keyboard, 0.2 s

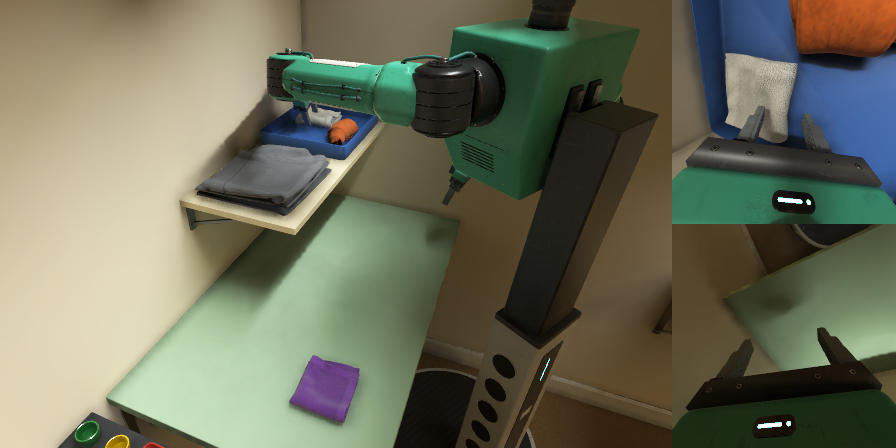R 413 758 1300, -22 96 16, -56 1 -83, 96. L -77 553 1482, 16 91 39, -35 42 -84, 56. Base. Camera 953, 1 56 83, 100 -2 0

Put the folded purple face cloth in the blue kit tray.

L> a2 r9 s9 k1
